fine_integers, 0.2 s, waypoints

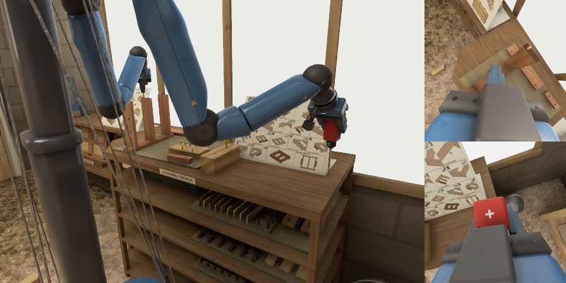R 576 -414 230, 70 6 -71, 8 -100 0, 46. L 430 530 299, 31 56 -77, 87 -49 0, 0. Base. Camera -261 -782 455, 63 72 -30, 74 -67 -3
57560,-41415,23010,-28718,-1106,-11890,4613,43007,53017,29941,-23056,-13444,-8297,0,0,0,0

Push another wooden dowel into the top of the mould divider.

57511,-41398,23114,-28715,-1107,-11903,3651,42905,53040,27697,-23050,-13410,-8308,18,11,-31,-3
